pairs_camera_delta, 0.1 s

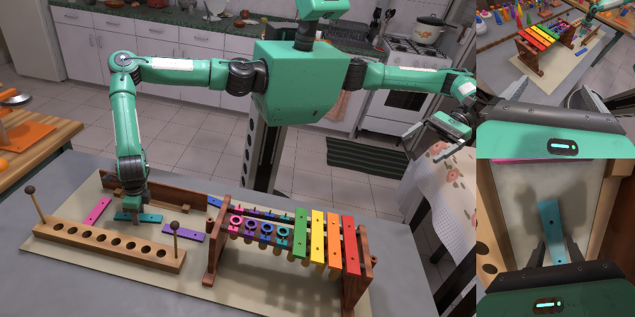R -337 195 999, -10 79 60, 2 -60 80, 44. L 553 -35 892, -81 58 8, -36 -59 72, 110. Base. Camera 811, 10 -79 -60

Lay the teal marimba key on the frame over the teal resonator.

R: position x=+1 y=-1 z=-1 grip=-20 | L: position x=+0 y=+0 z=+0 | base forward=+0 left=+0 turn_left=+0.0
